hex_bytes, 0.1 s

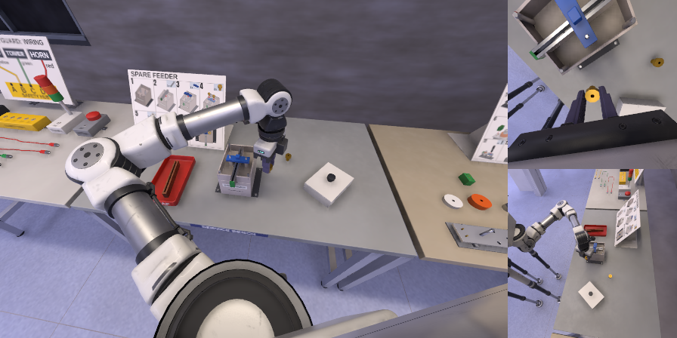R 46 435 394, 1 100 0, 47 -1 88, 25. Base. Camera 582, 0 75 66, 100 0 0

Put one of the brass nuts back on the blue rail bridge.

8FE82378D80280C64BD49800800800
